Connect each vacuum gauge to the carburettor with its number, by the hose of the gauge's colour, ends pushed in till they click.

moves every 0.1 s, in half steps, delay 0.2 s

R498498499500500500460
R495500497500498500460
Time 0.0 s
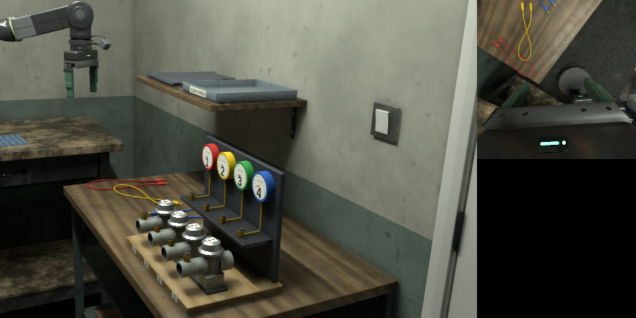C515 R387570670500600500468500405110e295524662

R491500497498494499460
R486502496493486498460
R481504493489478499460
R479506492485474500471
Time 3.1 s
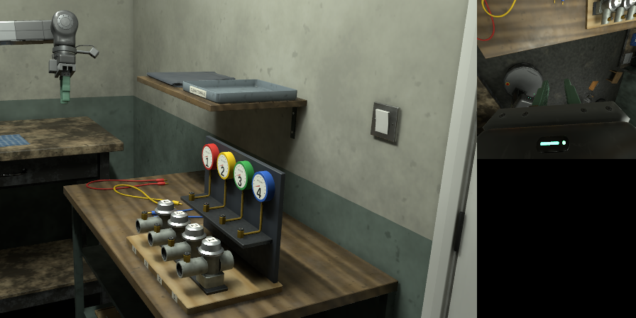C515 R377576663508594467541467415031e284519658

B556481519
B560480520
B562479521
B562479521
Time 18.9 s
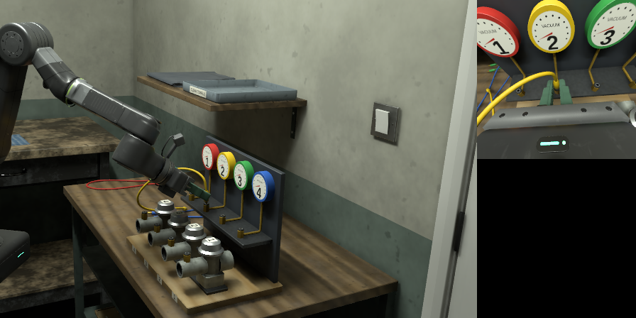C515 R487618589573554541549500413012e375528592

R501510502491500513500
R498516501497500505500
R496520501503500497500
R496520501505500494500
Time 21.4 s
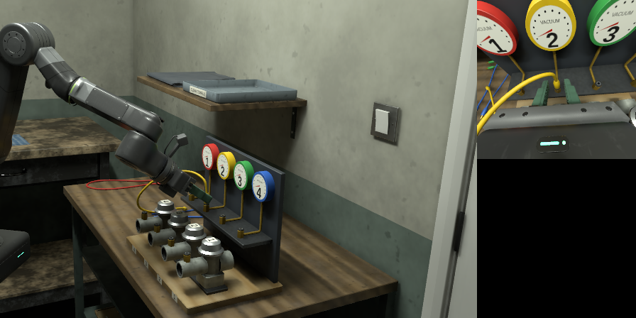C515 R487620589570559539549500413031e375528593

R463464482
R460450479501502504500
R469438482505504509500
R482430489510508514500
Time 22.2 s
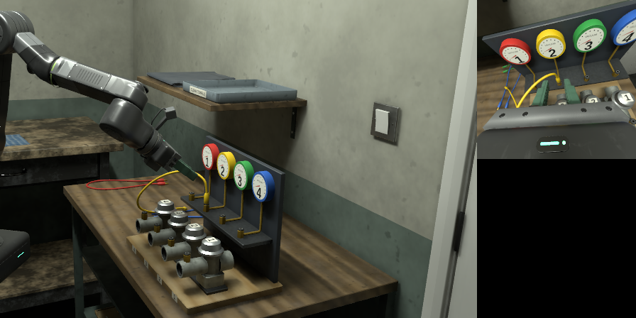C515 R478600583567563539542512410031e362522595

R496434501514520525500
R491444511514520525500
R485456526514522525500
R480472544513522523500
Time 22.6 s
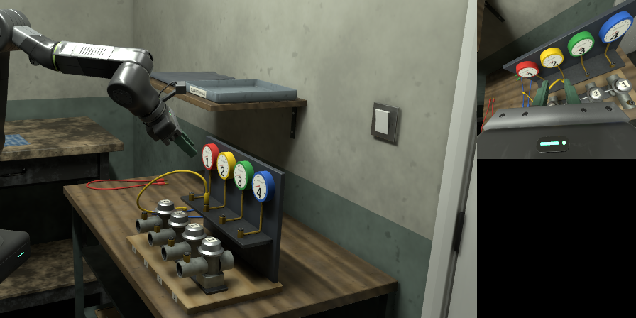C515 R478585583559571539525529408031e360521597

R471488563511522524500
R465500576509524524500
R461508583509524524500
R460510588511524524500
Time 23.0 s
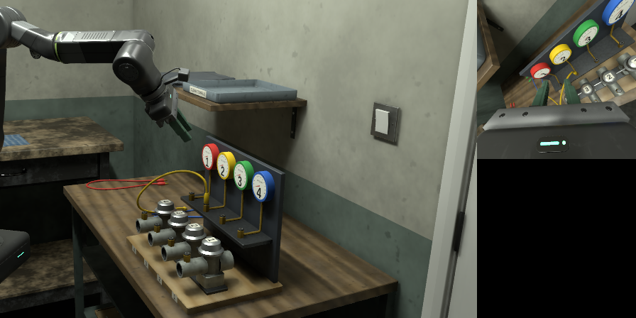C515 R474579592551578537503541409031e356519601

R458514590509526524500
R458514588509526522500
R458512588509526522500
R458512588507526523500
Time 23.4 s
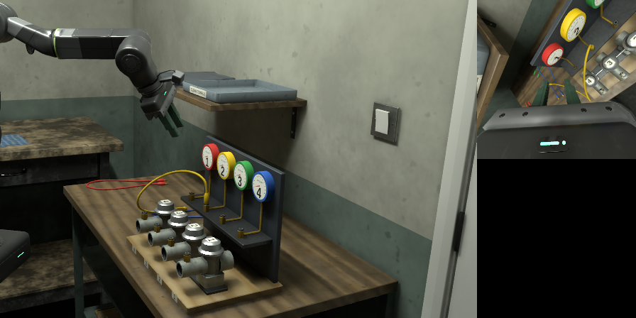C515 R465581611543584534477546414031e349517607

R460514588507528523500
R461514585507528523500
R462516581505528522500
R465522576505528522500
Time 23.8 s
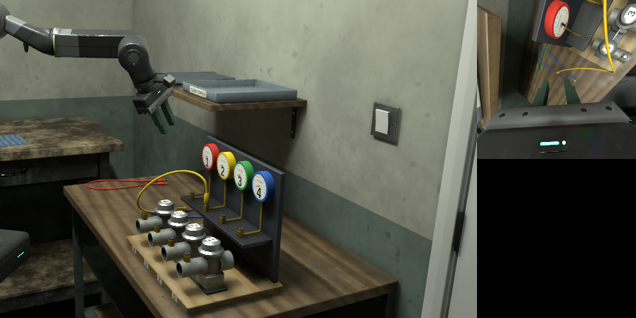C515 R456585631535589531452545424031e344516611

R467528571505528522500
R474540560504528520500
R481554548504528520500
R486570536504528520500
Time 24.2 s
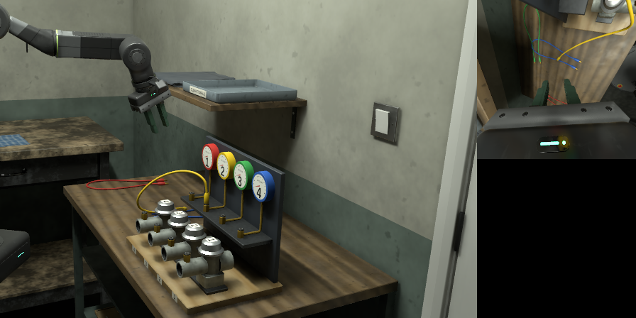C515 R449590648526593527430537439031e344517615

R494582527502530520500
R496588520502530520500
R499588517501530518500
R498588515500530519500
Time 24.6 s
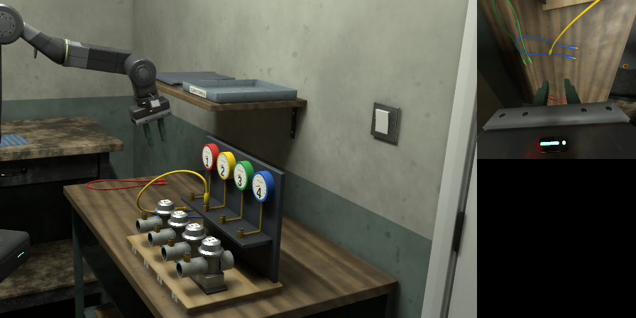C515 R446605657517596524413526457031e351519620

R496590516500530519500
R497590518500530519500
R498586515499528517500
R497572511498524515500
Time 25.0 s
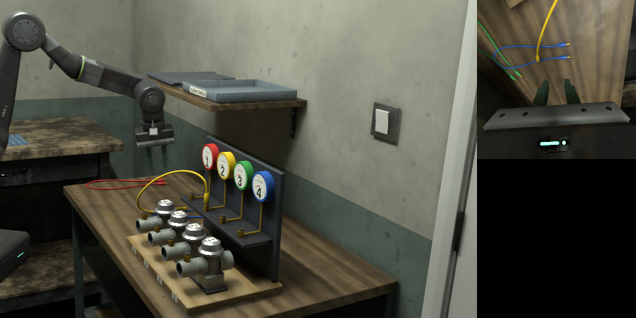C515 R446625661507597521403512479031e363523626

R496550507499516509500
R497528505499508504500
R498510501501504502500
hold
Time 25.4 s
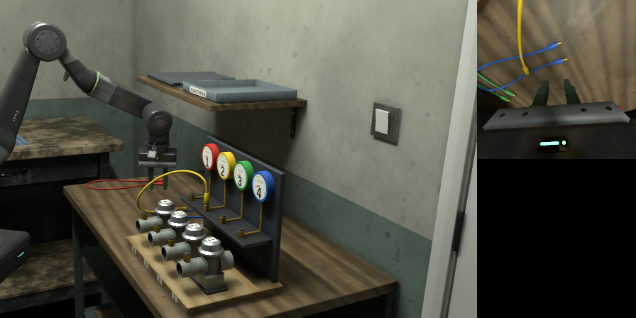C515 R446641664500598519400501496031e373529632

hold
hold
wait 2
R496498495
hold
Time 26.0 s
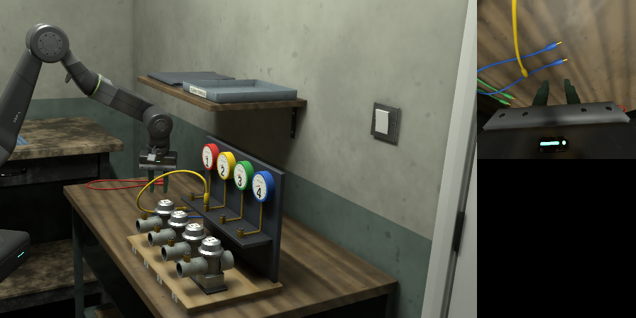C515 R446643664499598520400500498031e374530633

hold
hold
R518504499500504500500
R541510498500508500500
R565520499500512500500
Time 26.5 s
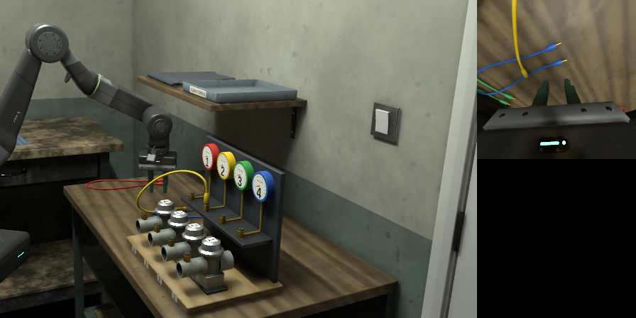C515 R446643664499598520400500498031e374530633

R579524499500516500500
R571520499500514500500
R549514497501510498500
R522506497501506498500
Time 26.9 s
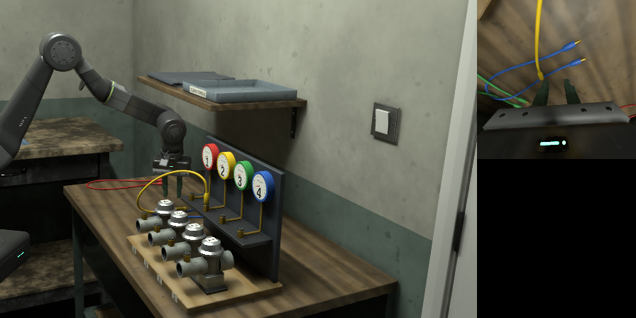C515 R459647664501598519400499507031e384537635

hold
hold
R499508504500500500488
R500518508
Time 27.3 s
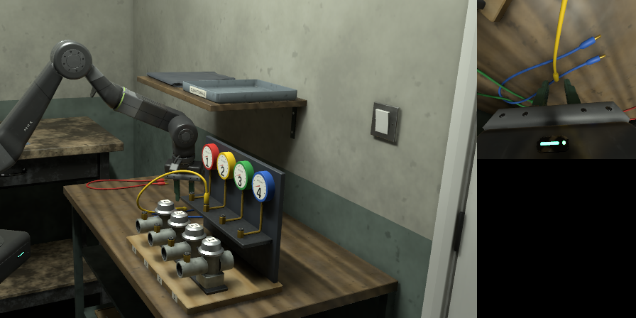C515 R466649664502598520401500512031e389541636

R500530506499500498500
R499532502
R498524499
R497512497
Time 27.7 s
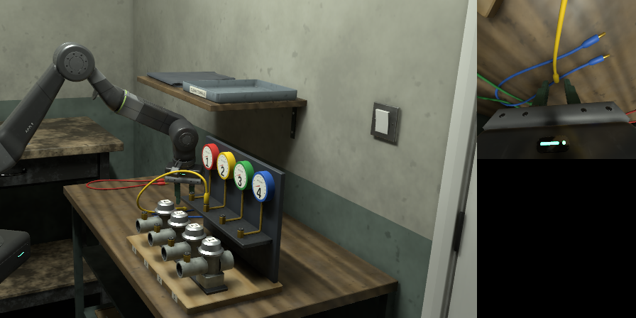C515 R467653665502598519401500512031e390542637

R497504497
hold
hold
R498498499500500500481
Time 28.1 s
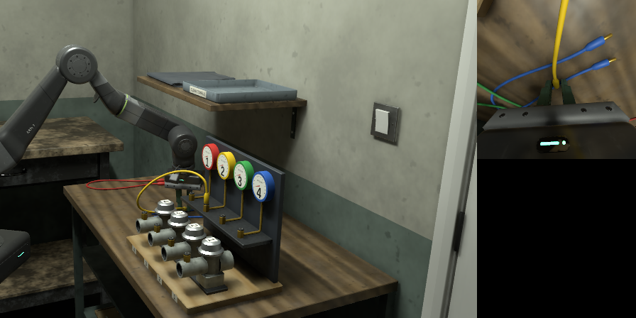C515 R466657665503598519401500512019e392544638

hold
hold
hold
hold
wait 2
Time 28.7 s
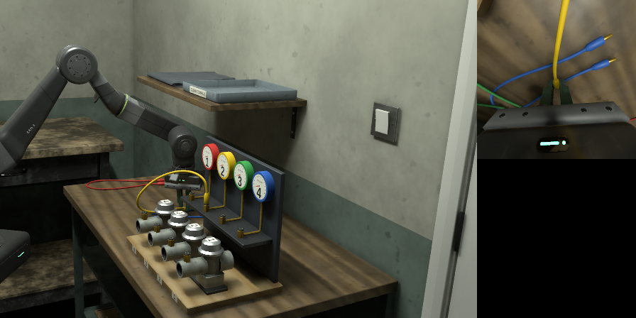C515 R466657665503598519401500512012e392544638

hold
R498484501
R499468502500498500500
R498456499501494496500
R495456491501490489500
R491464478501484483500
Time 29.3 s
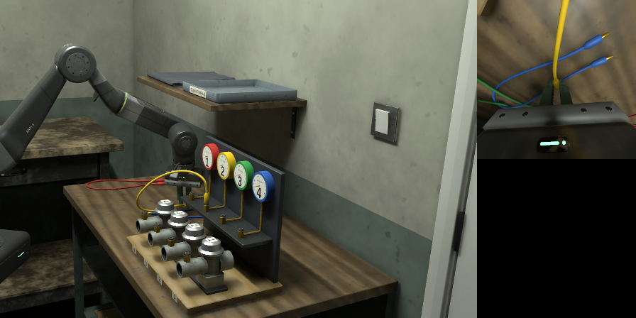C515 R466654665503598519401500512012e390543637

R489476466502478479500
R488482460501474477500
R488484460501474477500
R488484460499476475500
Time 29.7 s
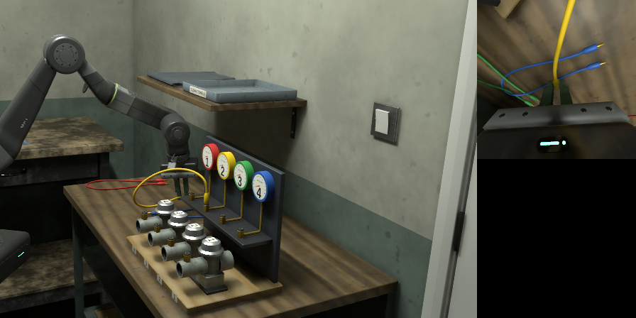C515 R465647661512597521401512500012e383536633

R488484460497476476500
R486484460496474474500
R485484458494474475500
R487482458492476475500
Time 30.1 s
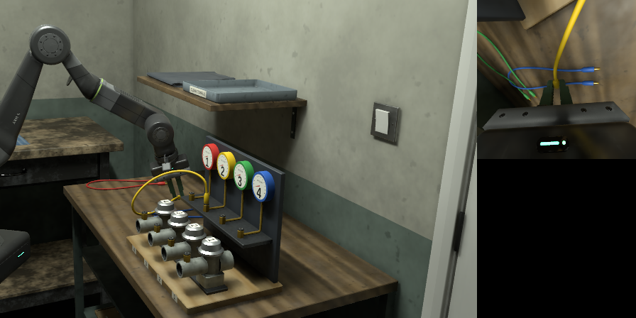C515 R463643653525594524407530480012e376530627

R489480457492478475500
R492478454492478475500
R496472451491476476500
R502464445489476476500
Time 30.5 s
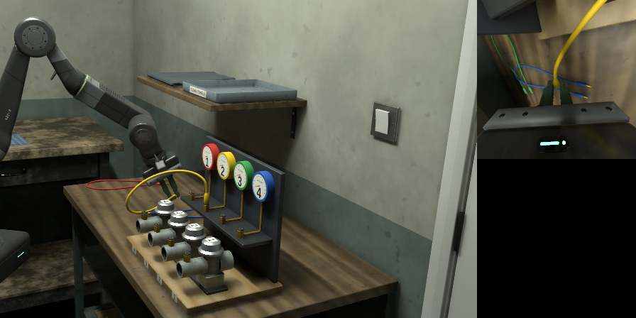C515 R460640644539589525420546462012e369525622

R509456439487478477500
R515450433487480477500
R516444430485480477500
R518442430483478478500
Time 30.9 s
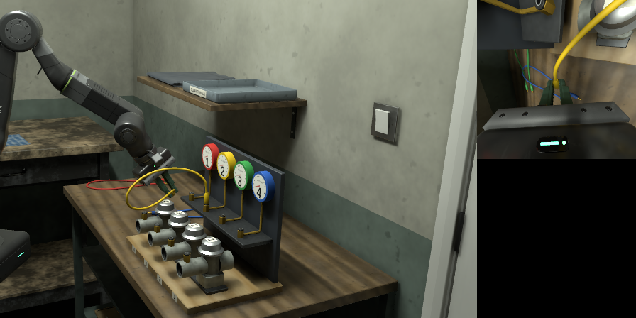C515 R461632632550583526438555445012e362522616

R518444430483478478500
R518446428481478479500
R516452428479480479500
R513462427477480480500
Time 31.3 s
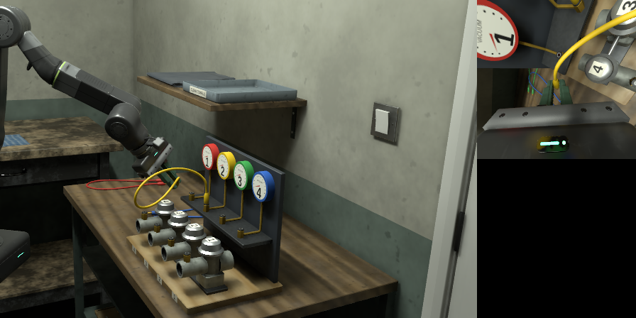C515 R465620616559576525458556429012e356519610

R508474424478480482500
R505486421478480482500
R502496418476480482500
R500504416474480483500
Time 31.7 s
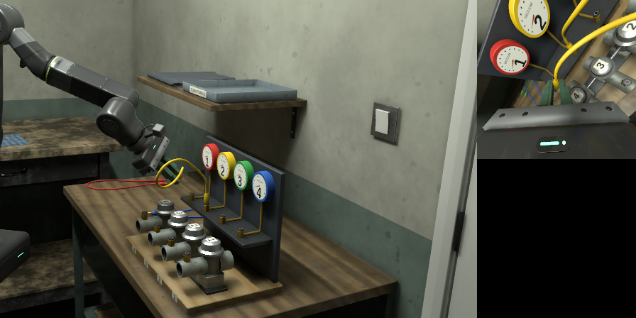C515 R468612600567571523478548415012e353518605

R500506416474480485500
R500508416474480485500
R498508419474480485500
R498508419474482485500
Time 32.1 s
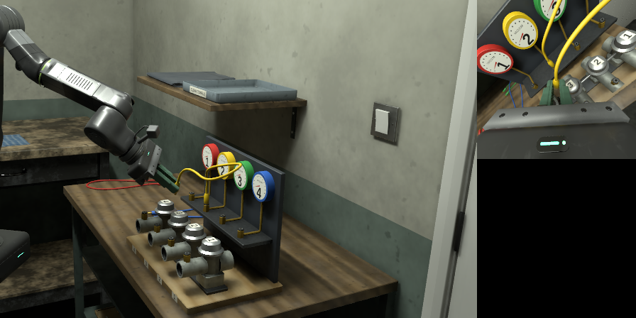C515 R469612581572566521497533406012e355519599

R499506421474482485500
R498510425474482485500
R499516434478484488500
R497530457485490492500
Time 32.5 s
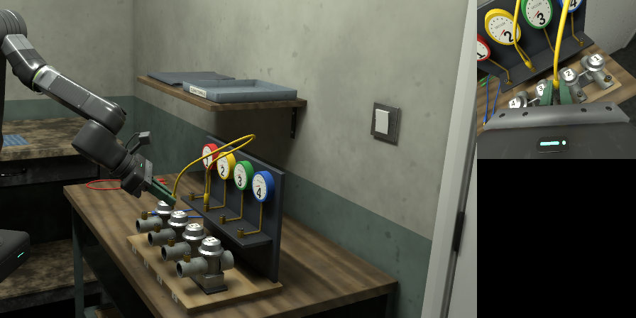C515 R469614563576562519514514402012e359521591

R499538482493496496500
R499534496
R498524501
R498512501
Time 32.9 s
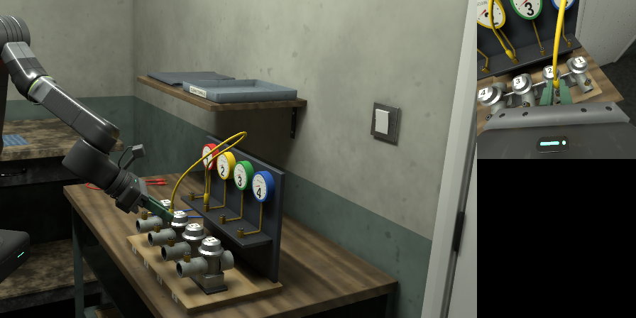C515 R469620552579559519522501403012e364525584

hold
hold
hold
hold
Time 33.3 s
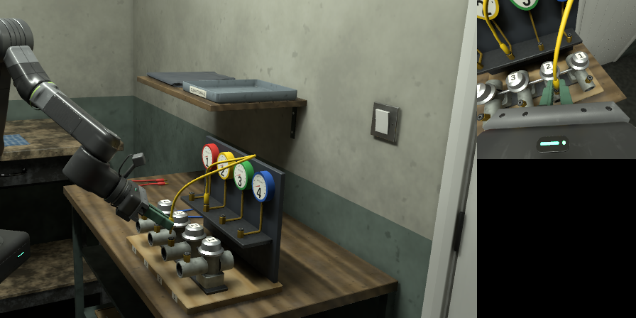C515 R469624552578559518522501403012e366526583

hold
R497498505
hold
hold
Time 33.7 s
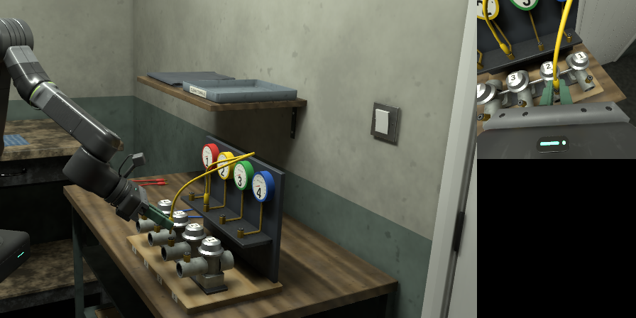C515 R469624552578559518522501402012e366526583

R499498502
hold
R499500502
R499506502
R501514502
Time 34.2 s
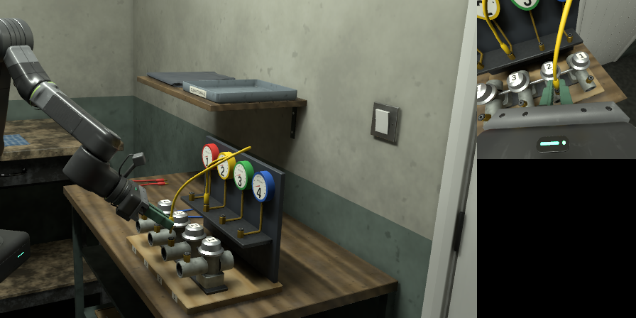C515 R469624553578559518522501402012e366526583

R501518502
R499516502
R499508502
R496506501500498500500
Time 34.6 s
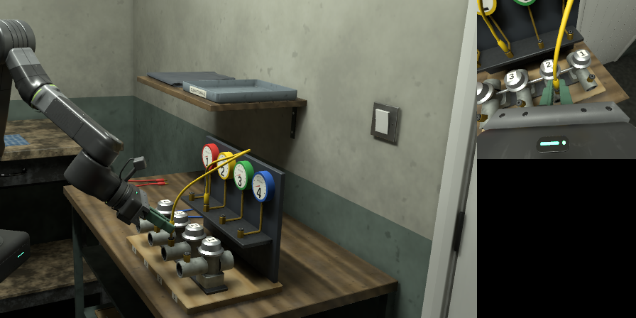C515 R469627553578559518522501402012e368527582

hold
hold
R499508502
R499516502
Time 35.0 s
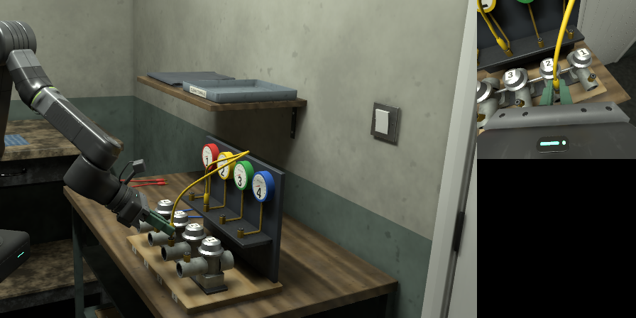C515 R469628553579558519523500403012e368527581

R499520502501500498500
R498522501503500495500
R499522502501500502500
R501518502497500509500
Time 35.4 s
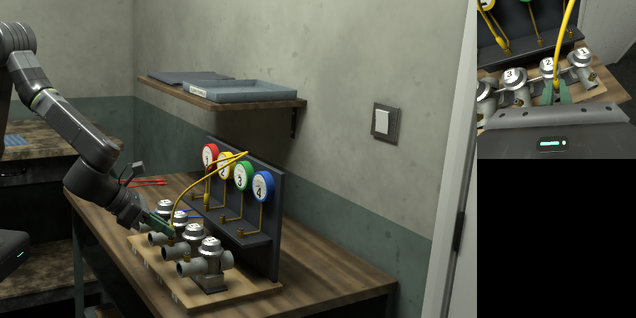C515 R469629553580557519523500403012e369528580

R501512502496500514500
R501510502498500513500
R501504502499500504500
R498498501499500498500
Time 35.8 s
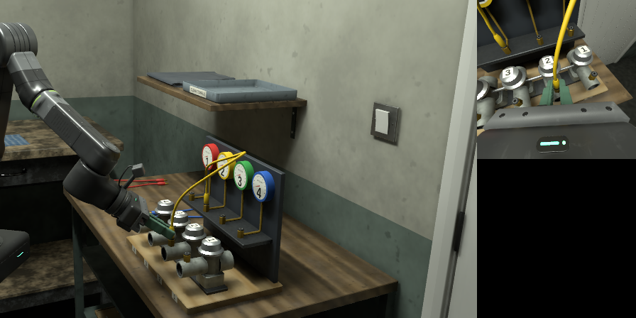C515 R469630553579559519523500403012e370528580

R498496501
hold
hold
hold
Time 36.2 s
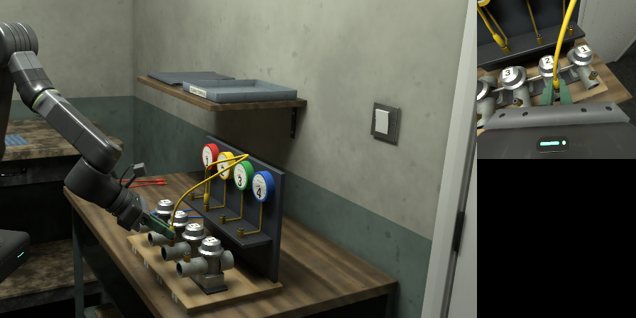C515 R469630553578559518523500403012e369528581

R498496501499500498519
hold
hold
R498498501500500500500
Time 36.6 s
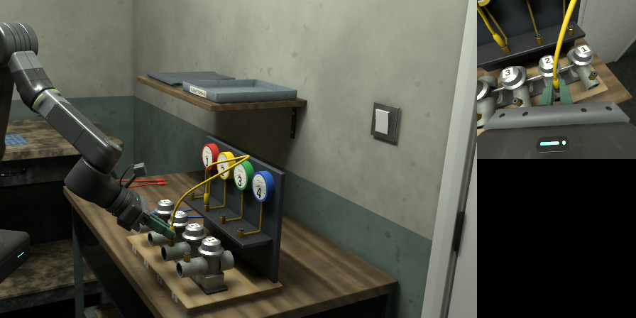C515 R469630553579559518523500403012e369528581

hold
R490494501
R479484498
R465468494
R452456494
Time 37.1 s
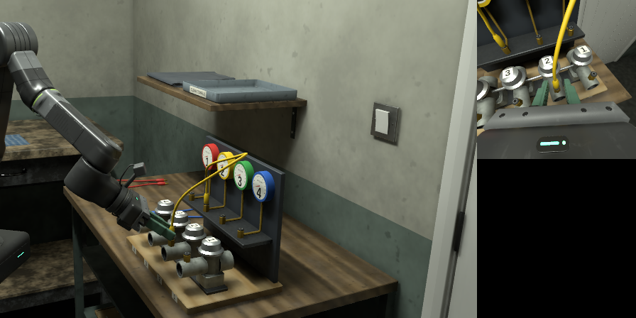C515 R469629553579559518523500403031e369527581

R442458507502498506500
R436468524504498513500
R428486545505496522500
R419500562504496528500
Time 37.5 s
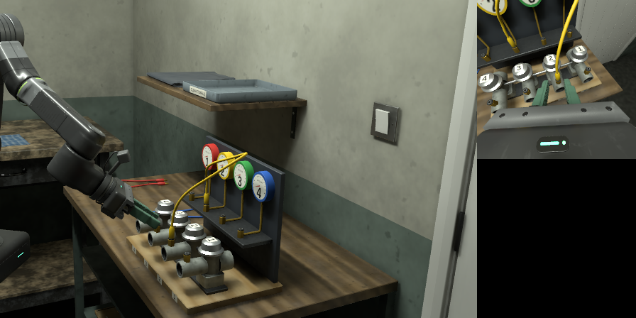C515 R459621552578560519523501403031e359522585

R414508568505496530500
R415510570505498530500
R415510570504498532500
R413510571504500532500
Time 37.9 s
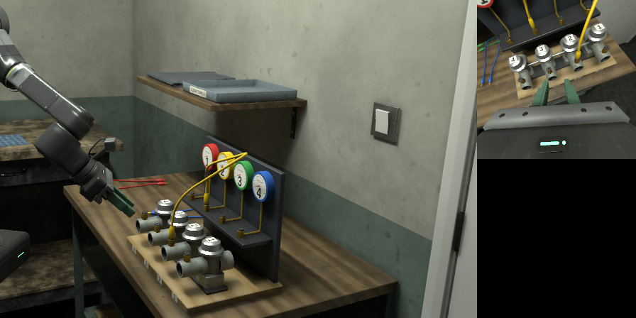C515 R442620564565572523525509403031e347517594

R420512573506504534500
R430514578511506534500
R454518583512508534500
R479522588512510534500
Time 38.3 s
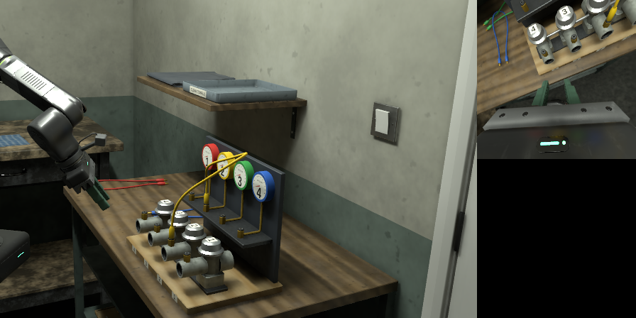C515 R424623579546585526520518404031e334515603

R505526591512512534500
R523528589514514533500
R534528590514514531500
R538528591511514530500
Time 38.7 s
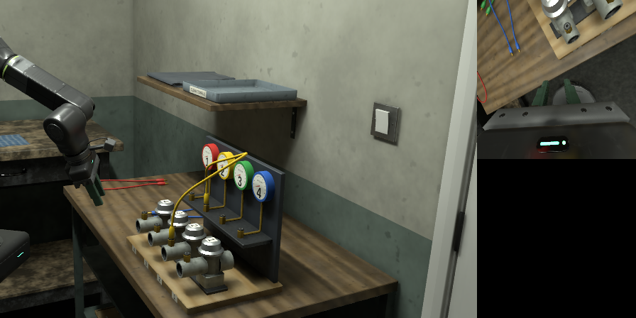C515 R418627598526591531506531405031e335515605

R540530590511516530500
R543530592509516531500
R544528591507516531500
R544528591507516531500
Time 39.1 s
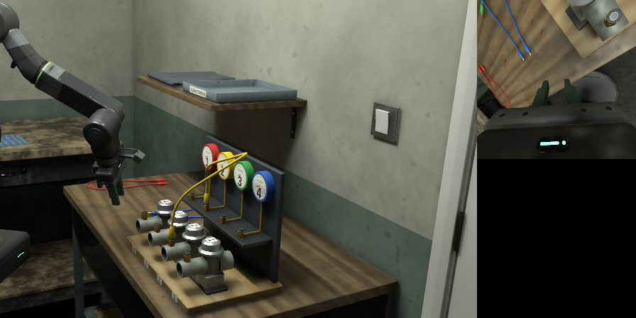C515 R426634618508593537487538408031e352518608

R544528589506518532500
R542528590505518530500
R542528590502516529500
R543528587502516527500
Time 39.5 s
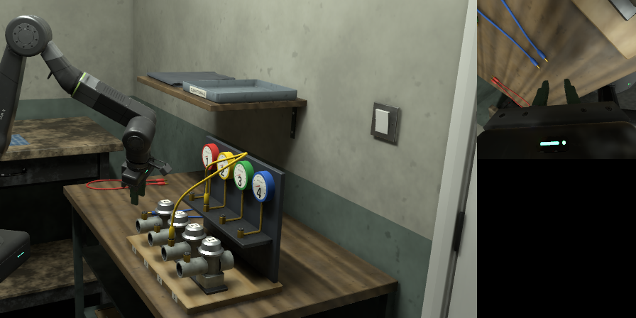C515 R436640638490591541466536413031e371526616

R545528587499516525500
R547526584499516525500
R552522582497518526500
R558518574496520526500
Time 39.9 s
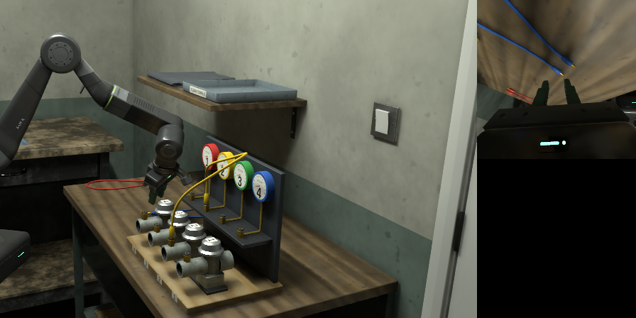C515 R446647658476587543448526418031e388537626

R571510556495522525500
R584500535494524523500
R593492516495526518500
R597486504498528513500
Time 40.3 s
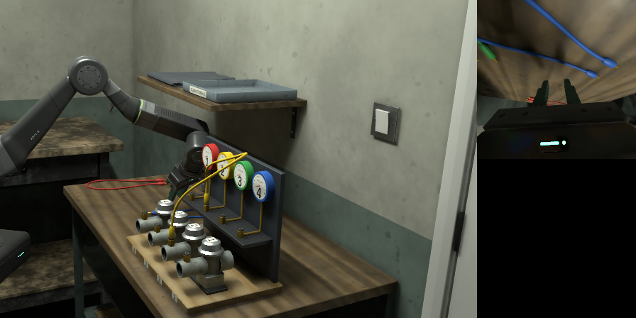C515 R460651674465583544433511427031e402553635

R599484497498528507500
R595486496499528502500
R572490497499524498500
R547494496499516498500
